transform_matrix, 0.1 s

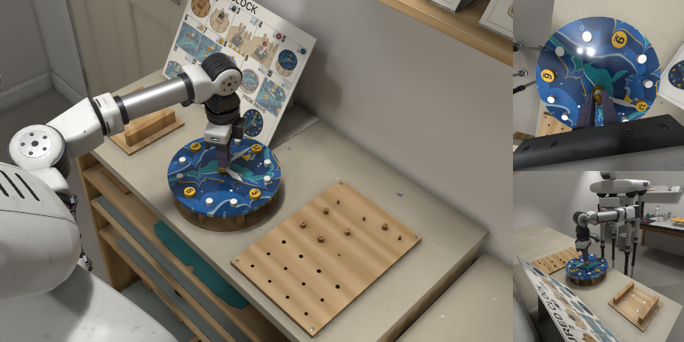R 768 159 94, 0 0 -100, 93 36 0, 13. Base. Camera 23 -420 1020, 58 39 -72, 57 -82 2
matrix: -0.363 0.932 0.000 0.768 0.932 0.363 -0.004 0.159 -0.004 -0.001 -1.000 0.094; gripper: 0.013
base: 0.000 0.000 0.000

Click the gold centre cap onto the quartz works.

matrix: -0.364 0.931 -0.002 0.769 0.931 0.364 -0.004 0.160 -0.003 -0.004 -1.000 0.097; gripper: 0.000
